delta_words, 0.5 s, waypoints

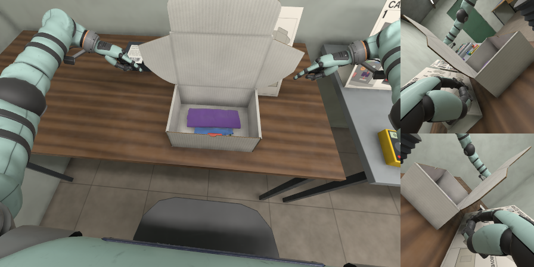R 358 428 431, -30 95 3, -95 -31 9, 0, tips 28 65 80, 24 93 102, 5 34 54. L -257 427 479, 31 95 -3, -95 31 7, 0, tips 28 -66 79, 25 -92 102, 5 -33 54. Base. Head 6 54. Camera 567, -1 88 47, 100 1 0

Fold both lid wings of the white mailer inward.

R left 2 up 2 away 1 ccw 1t500500500i500500500m500500501 L right 1 away 3 tipleft 1t500500500i500500500m500500501 B500500500
